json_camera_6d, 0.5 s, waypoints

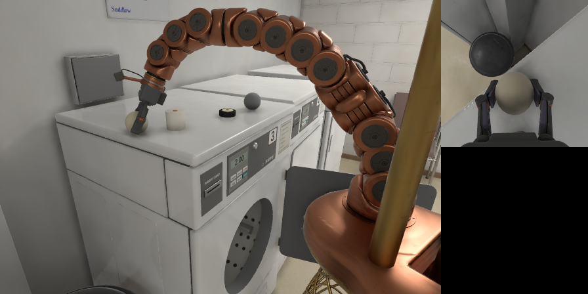R -255 -62 825, -43 88 21, -30 -36 88, 60. Camera 1364, 0 -93 -37
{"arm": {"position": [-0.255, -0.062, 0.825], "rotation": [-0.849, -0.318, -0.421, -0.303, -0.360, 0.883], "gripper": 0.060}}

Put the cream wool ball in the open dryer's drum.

{"arm": {"position": [-0.232, -0.095, 0.803], "rotation": [-0.849, -0.317, -0.423, -0.305, -0.360, 0.882], "gripper": 0.041}}
